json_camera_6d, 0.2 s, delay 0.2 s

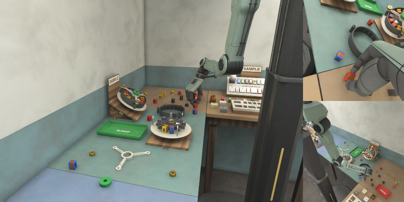R 292 12 1399, 15 91 39, -88 30 -36, 7, tips 20 38 148, 21 75 149, 8 52 87, -14 49 77. Base. Camera 512, 0 -95 -32
{"arm": {"position": [0.292, 0.012, 1.399], "rotation": [0.445, 0.290, -0.847, -0.882, 0.304, -0.360], "gripper": 0.007, "thumb": [0.020, 0.038, 0.148], "index": [0.021, 0.075, 0.149], "middle": [0.008, 0.052, 0.087], "ring": [-0.014, 0.049, 0.077]}, "base": [0.000, 0.000, 0.000]}

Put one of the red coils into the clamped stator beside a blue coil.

{"arm": {"position": [0.241, -0.025, 1.350], "rotation": [0.325, 0.307, -0.894, -0.933, 0.259, -0.250], "gripper": 0.000, "thumb": [0.020, 0.042, 0.147], "index": [0.022, 0.070, 0.148], "middle": [0.008, 0.052, 0.081], "ring": [-0.014, 0.049, 0.072]}, "base": [0.000, 0.000, 0.000]}
